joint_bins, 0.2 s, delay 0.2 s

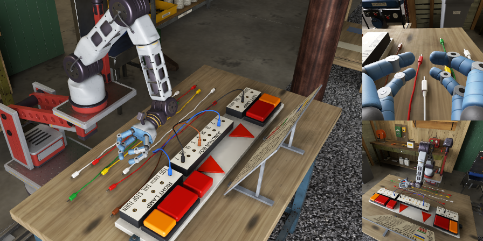R joints 1 38 126 91 -75 74, 746 -252 928, 4 -97 -26, -100 -4 -1, 19, tips 18 -18 131, 18 18 131, -18 19 147, -18 -20 146. Torso joints 353. Base. Camera 1449 -960 1807, -45 67 -60, 83 56 1

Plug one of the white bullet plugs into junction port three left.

128 128 128 128 128 128 39 128 128 128 128 128 128 128 128 128 128 128 128 128 128 128 128
